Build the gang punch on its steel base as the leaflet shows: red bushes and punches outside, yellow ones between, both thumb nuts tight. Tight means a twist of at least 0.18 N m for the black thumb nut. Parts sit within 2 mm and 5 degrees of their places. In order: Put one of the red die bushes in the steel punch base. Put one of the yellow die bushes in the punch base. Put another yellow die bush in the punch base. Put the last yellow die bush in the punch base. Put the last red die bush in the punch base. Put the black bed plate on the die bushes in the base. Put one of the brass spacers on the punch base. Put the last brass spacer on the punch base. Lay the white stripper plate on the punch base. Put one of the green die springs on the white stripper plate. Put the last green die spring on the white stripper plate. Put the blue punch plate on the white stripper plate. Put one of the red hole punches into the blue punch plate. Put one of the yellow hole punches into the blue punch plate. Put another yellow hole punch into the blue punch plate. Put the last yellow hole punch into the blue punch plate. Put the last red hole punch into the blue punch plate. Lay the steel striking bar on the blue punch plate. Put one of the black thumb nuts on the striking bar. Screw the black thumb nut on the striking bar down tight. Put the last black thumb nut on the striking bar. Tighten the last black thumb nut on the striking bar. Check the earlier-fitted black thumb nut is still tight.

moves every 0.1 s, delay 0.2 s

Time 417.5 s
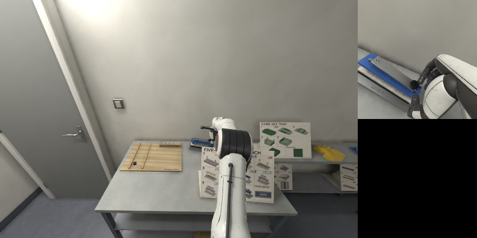C527 R572662459500600500525500597016t524540655i524593657m509562605r486557594l469555584e544565330

Rt501506499i499501500
Rt502507498i500501500
R499499500t502509498
R494499499t502510497
R487499498500501500500t502511497
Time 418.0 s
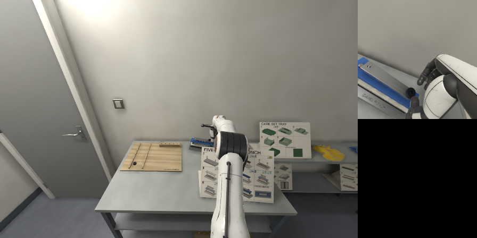C527 R573662464500600500525500597021t523535656i524592657m509562605r486557594l469555584e546570335

R482499498
R480498499t507509498
R479498504t510507498
R477497509
R475498512t514507498
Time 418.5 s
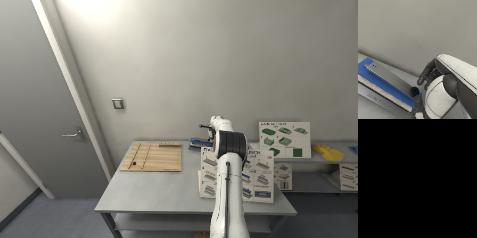C528 R569663463500600500525500597014t515542654i525592657m509562605r486557594l469555584e543568333

R474498510t517509498
R477499491t519512497
R488499470t507503500
R501496474t498495502
R511497491t494494502
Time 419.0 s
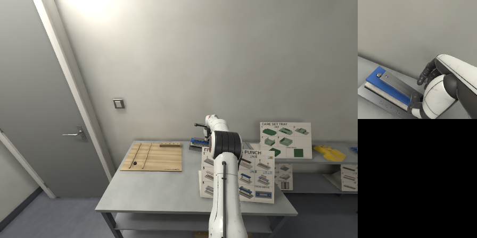C528 R561663464500600499525501597009t529547652i525592657m509562605r486557594l469555584e540568333

R515501499t494495501
R515499501
R514499496
R516498490
R520498486
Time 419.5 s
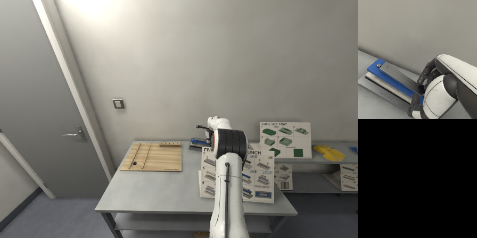C528 R564662459500600500525500597014t524541654i525592656m509562605r486557594l469555584e542564330

R524500488
R527501506i497495498
R525502525
R510500521
R490500506
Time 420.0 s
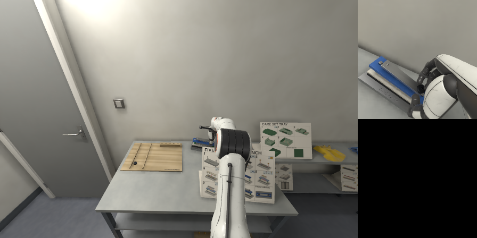C528 R570662459501600499524500597015t524541655i526592656m509562605r486557594l469555584e545565330

R484501500t500509499i500501500
R483501500t502509499
R485498502t502507499
R487498506t501502499
R488499509t500498500
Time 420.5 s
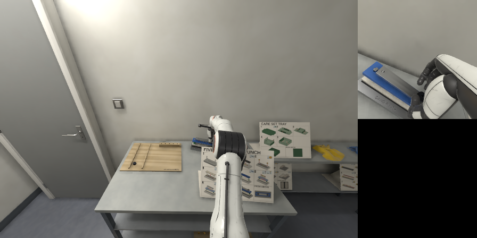C528 R567663464500600499526500597015t524541655i524593656m509562605r486557594l469555584e543568333

R488499506
R488498486
R490497467
R500496474
R510498492
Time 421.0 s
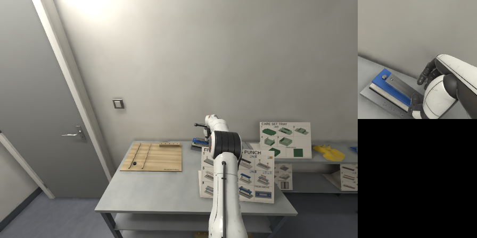C528 R561663464500600499526501597015t524541654i524593656m509562605r486557594l469555584e540568333

R515501502
R515500502
R514498496
R512498491
R511498489
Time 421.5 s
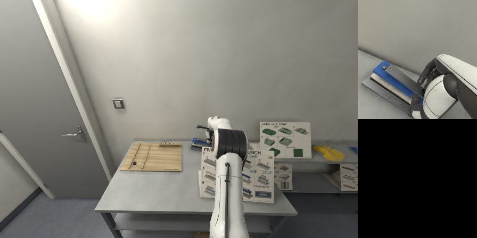C528 R565662459500600500526500597015t524541654i524593656m509562605r486557594l469555584e542564330

R512500492
R517501509i499497500
R519501526
R508500521
R491500506
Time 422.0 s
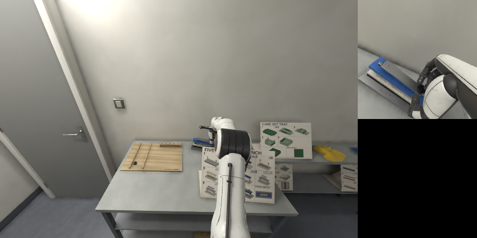C528 R571662459501600500525500597015t524541654i525592656m509562605r486557594l469555584e545565330

R485501500t500509499
R484501498t501509499
R489498495t501506499
R495497492t500501500
R498498493t500498500
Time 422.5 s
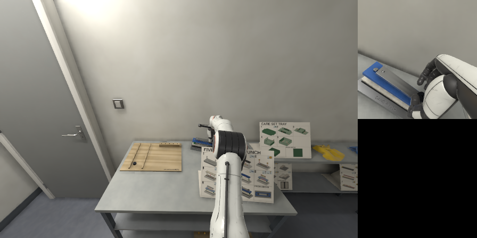C528 R568663463500600499526501597014t524542655i524592657m509562605r486557594l469555584e543568333

hold
hold
hold
hold
R499499499
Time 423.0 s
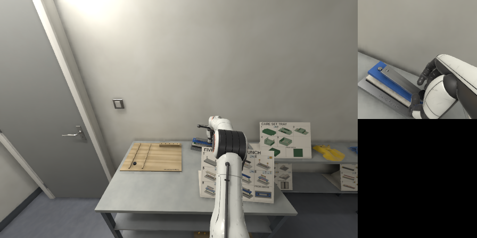C528 R566662461500600500526500597014t524541655i524592657m509562605r486557594l469555584e542566331

R498499499
R497499499
hold
hold
R500498499
R500494499t500496500i500503500
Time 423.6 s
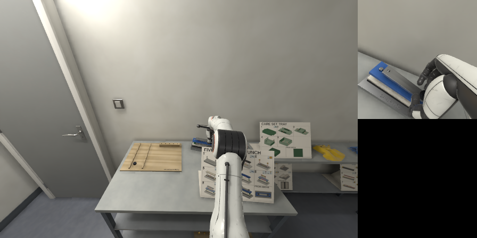C528 R566662461500600500526500597014t524541655i524592657m509562605r486557594l469555584e542566331

R497489498
R485486495500499500500
R471487490
R459491487500498500500
R452495486500497501500
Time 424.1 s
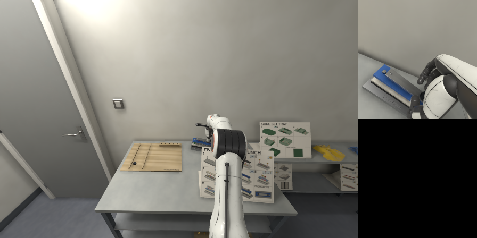C528 R561658460500600500525500597020t524538655i524595657m509562605r486557594l469555584e541564330

R449498485
R450500484500498501500
R450501484500497501500
R450501485499497501500
R451501485499497502500
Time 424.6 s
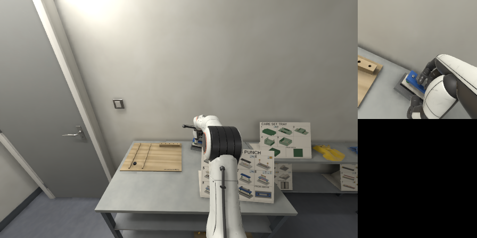C528 R535657453499600501521499598020t524537655i524595657m509562605r486557594l469555584e531556322

R451502485
R450502485500498501500
R450502485500497501500
R451503485499497502500
R451502486499497502500
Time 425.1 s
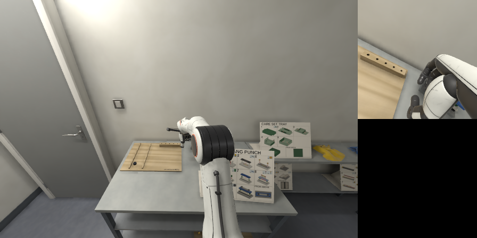C528 R506658445498600501516500599020t524537655i524595657m509562605r486557594l469555584e523553317

R450503485500497501500
R450503484500498501500
R450503484500498502500
R450503485500497502500
R451504485500497501500
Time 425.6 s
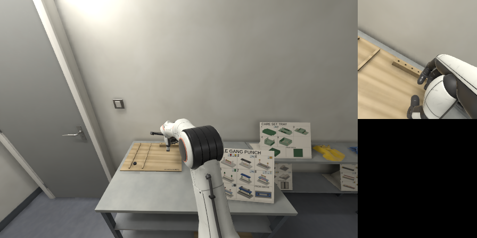C528 R479660437496600500512500599020t524537655i524595657m509562605r486557594l469555584e514552314

R451505485500497501500
R451505485500497502500
R451505486
R451506485500498501500
R452508485500497501500
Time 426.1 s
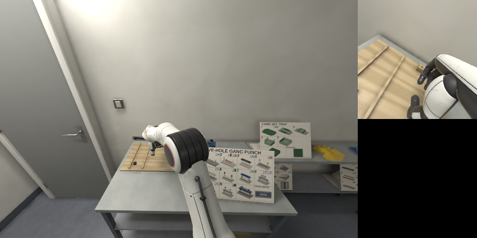C528 R451663429494600501507500600020t524537655i524595657m509562605r486557594l469555584e505555313

R453509486500497502500
R453511486500497502500
R456517486
R462523488500498501500
R477526492
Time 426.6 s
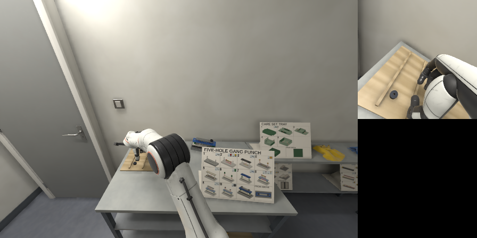C528 R424669422493600500502500600020t524537655i524595657m509562605r486557594l469555584e493561315

R492522497
R500512499
hold
hold
hold
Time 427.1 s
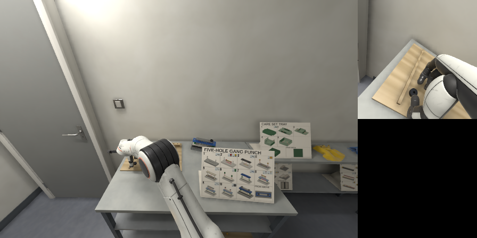C528 R415680419493600500501500600020t524537655i524595657m509562605r486557594l469555584e486567317

hold
hold
R502499500
R503499500
hold
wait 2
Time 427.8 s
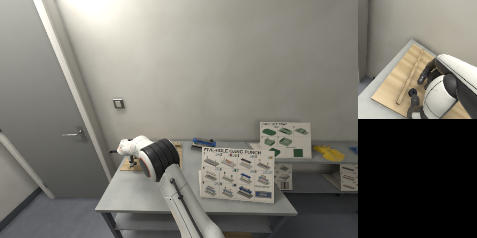C528 R415680419492600500501500600020t524537655i524595657m509562605r486557594l469555584e486567317

R501504500500500501500
R501508500
R501511499
R500509499
R501507499
R501505500
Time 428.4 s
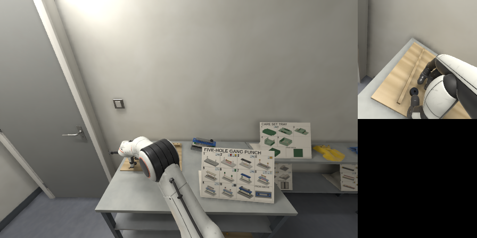C528 R415683419492600500501500600020t524537655i524595657m509562605r486557594l469555584e485568318

R501504500
R501503500
R501502499
R501502499
hold
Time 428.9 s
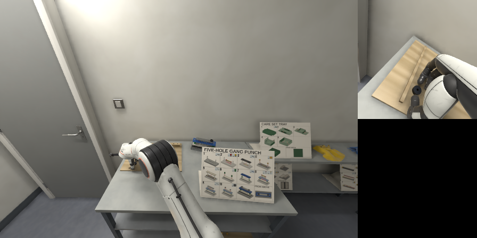C528 R415686419492600500501500600020t524537655i524595657m509562605r486557594l469555584e484570319

hold
Rt500506500i500498500
Rt500508500i500495500
Rt500506500
Rt500502500i500496501
Ri500496501
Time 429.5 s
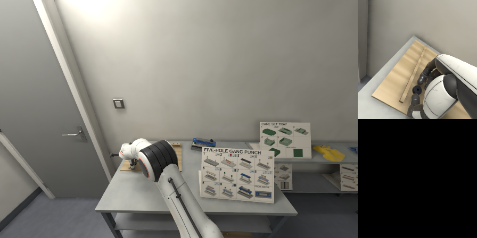C528 R415687420491600500501500600014t524542655i524593656m509562605r486557594l469555584e484570319

Rt500501500i500496500
R502501499500500500500t500498500i500499500
Rt501505497i501494497m500500498r500501498l501500498
Rt501513494i502487494m500499495r500500496l501501496
Rt502519492i503483491r500500496
Rt502517493m500500495r500500496l501501496
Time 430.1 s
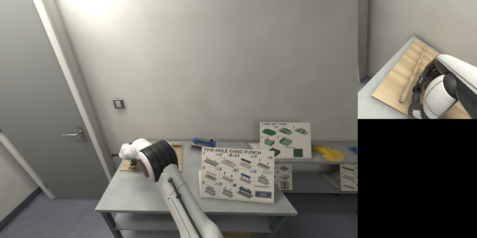C528 R415687420491600500501500600010t524544654i525588656m509562605r486557593l470555584e484570319

Rt501518493i503483492m500500495r500500496l501501497
Rt501517493m500500496r499500496l500501497
Rt501515494i503484493m500500496r499501496l500501497
R501500499t501516493i503483492m500500496r500501496l500501497
R501499499t501517493i503482492m500500496r500501496l500501497
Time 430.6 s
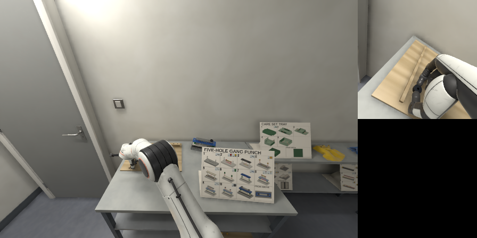C528 R415687420492600500501500600006t525547653i525587655m509561596r486557586l470557578e484570319

R501497499m500501497r500501497l500501497
R501494499m500502498r499502498
R501488500t500513494i503486493m500502498r499502498l500501498
R503480501t500511495i502488494m500502498
R511471504500498500500r500502498
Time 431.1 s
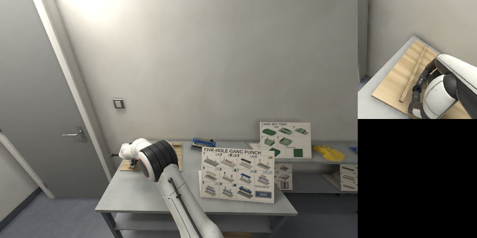C528 R415686419492600500501500600007t526547654i525587656m509562590r486559581l469559573e485570319

R521465507500497500500
R533468511500496500500t500514494i503486493r500501500
R541475515500495500500
R545482517500494501500t500515493i503484492
R546485517500494501500t501517492i503482490
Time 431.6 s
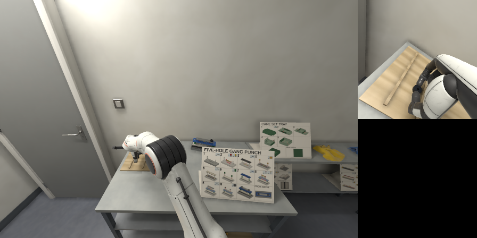C527 R424672423492600500497499600008t525546654i525587656m509564589r486561579l469560572e492562316

R547487517500495500500i503482491
R547488518500495500500t501519492i504481490
R547490518500494500500
R549490518500494500500
R548491517501494500500
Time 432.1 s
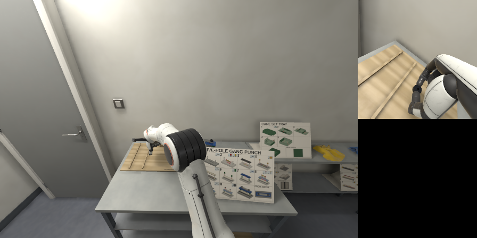C528 R448664433491600500486499599008t525547654i525587656m509564589r486561579l469560572e505556317

R547491517501494500500
R547492518500494500500
R547493518500494501500
R548494518501494501500
R549494518501494500500
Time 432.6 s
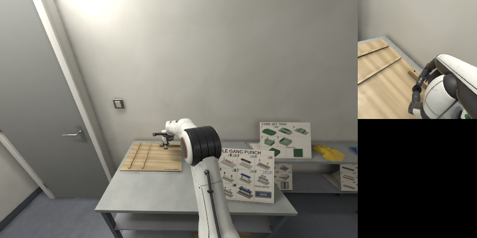C528 R474660443491600499475499597007t525547654i526587656m509564589r486561579l469560572e516556320

R548494517500494500500
R547494517501494500500
R548494518501494500500
R547494518501494500500
R548495518500494500500
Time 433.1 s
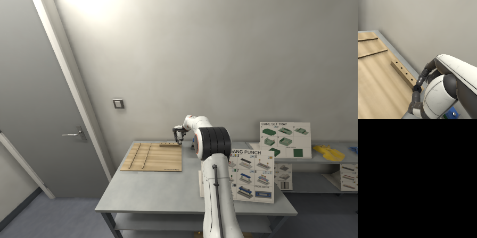C528 R501657453491600499463498593007t525547654i526587656m509564589r486561579l469560572e527560327

R547496517500495500500
R547497517501495501500
R546498517501494501500
R544501516501495500500
R537505514500496500500
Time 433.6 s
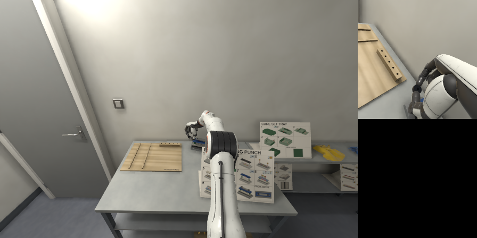C528 R526655463491600499453497588007t525547654i526587656m509564589r486561579l469560572e539571337

R523510509500497500500
R509513503
R501508500
Rt501517493i502482491
Rt501512495i502486493m500500499r500501499
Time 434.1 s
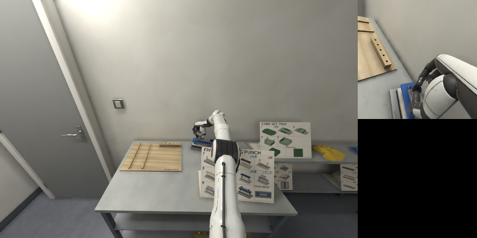C528 R543659469490599498446497584007t525547654i526587656m509564589r486561579l469560572e547587345

Rt500508498i501490496r500501498l500500499
R499499498r500501499
Rt500508497l501500500
R499499498501500500500i502491496m500500501r499500501l501500501
R498500498502500500500
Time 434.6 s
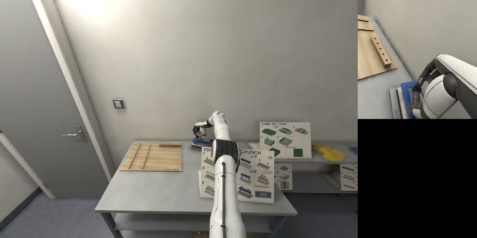C528 R543660469491600498447496584008t525546655i525587656m509564588r486562578l468560571e547587345

R499501498
R499501498
R500501499
R499501500
hold
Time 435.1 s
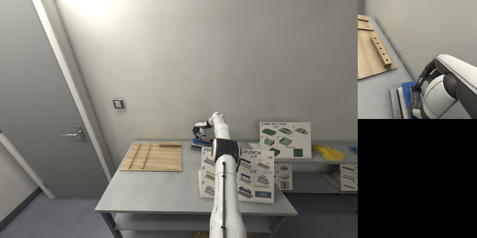C528 R542661469491600500446495584008t525546655i526587656m509564589r485562579l468560572e547585344

R499500498
Rt500510496i501490495
R500499497
hold
R501500499i502488495
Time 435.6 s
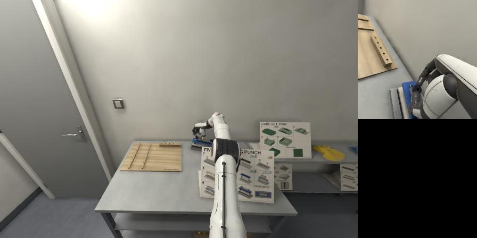C528 R542662469491600500447495584008t525546654i525587657m509564589r485562579l468560572e547585344

Rt501512496i502486494
R500500499t501514494i503485492
Rt502516494i504483491
Rt502518493i504481490
Rt502518492
Ri502480489
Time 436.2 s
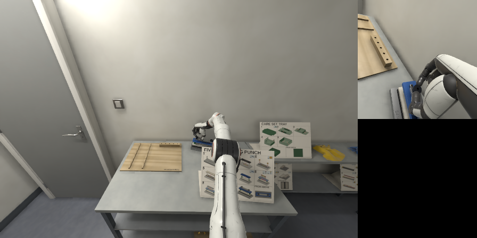C528 R543662469491600500446495584007t525547654i526587656m509564589r485562579l468560572e547585344

hold
R500500499501504500500
R500500498501511500500
R500500498500517500500
R500500498500522500500
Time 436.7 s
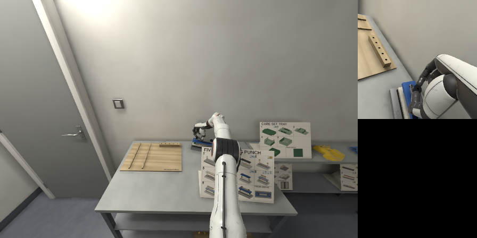C528 R542662469490600501451495587007t526547654i525587656m509564589r485562579l468560572e547584344

R500501497500524499500
R499501497501524499500
R500501497501523499500
R500501498500521499500
R499501498500520499500
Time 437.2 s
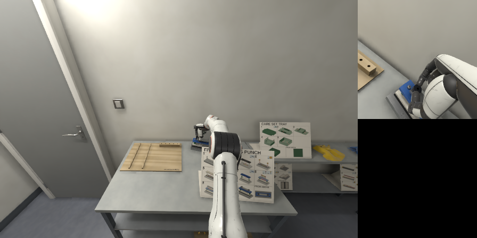C528 R543662469491599504491495599007t526547654i525587656m509564589r485562579l468560572e541571336

R499501498500519499500
R499501498500519499500
R499501498500519498500
R499501498500518498500
R499501498500516499500
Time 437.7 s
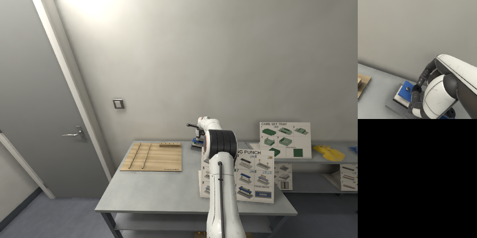C528 R543662469493599508528495596007t526547654i525587656m509564589r485562579l468560572e535567333

R500501499500510499500
hold
hold
hold
Rt500509497i502490496
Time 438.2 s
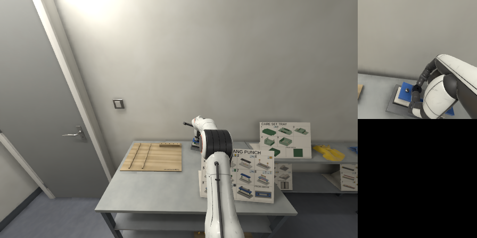C528 R543662469495599509546494589007t526547654i525586656m509564589r485562579l468560572e531566333

Rt500499500i500499500
Ri500501500
Rt500499500i500501500
Rt500498500i500502500
Rt500497500i500502500
Rt500496500i500503499
Rt500498500
R500498499t499499500i499502500m500498505r500499502l500499502
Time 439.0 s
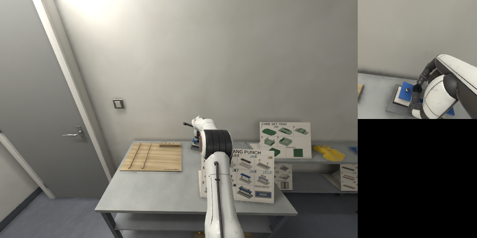C528 R543662469495600509546494589012t526544654i525590657m509564589r485562579l468560572e531567333

Rt499500501m500499508r500497508l501496505
Rt499500501m500499508r501498505l501497508
Rm500500509r501498508l501497506
Rm500499508r500498507l502498504
Rt499499500m500499506r500499506l501499504
